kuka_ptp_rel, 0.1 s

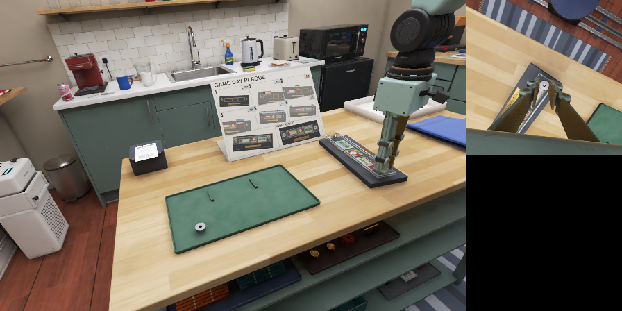R joints -3 46 112 0 21 165, 743 35 68, 0 0 -100, -29 96 0, 24. Torso joints 225. Camera 331 615 464, 83 -26 -50, -34 -94 -9

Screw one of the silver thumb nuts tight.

PTP_REL {A1 0.02, A2 -0.02, A3 0.03, A4 0.03, A5 -0.02, A6 -0.05}
GRIP(15.5)
